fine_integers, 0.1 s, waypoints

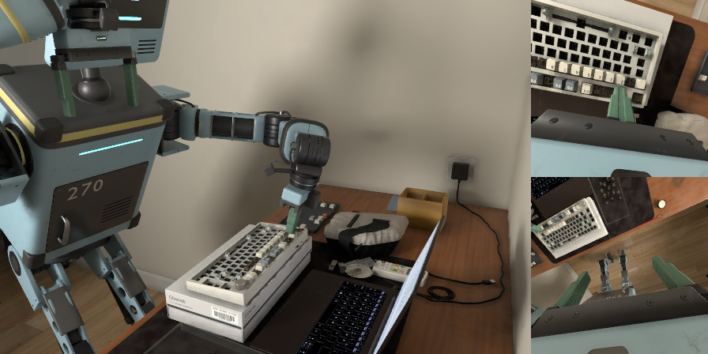R 400 -149 1216, 1 0 -100, 0 -100 0, 110. L 529 227 875, -25 -4 -97, -18 98 1, 0. Base. Camera 1073 -561 1319, -59 75 -31, 79 61 -2
40000,-14916,121592,-31393,-3,-127,11000,52889,22739,87471,2591,-28742,229,0,0,0,0

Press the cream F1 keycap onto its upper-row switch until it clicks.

39975,-14914,121609,-31413,-4,-17,11000,52811,22708,86032,2581,-28681,384,7,41,-63,1
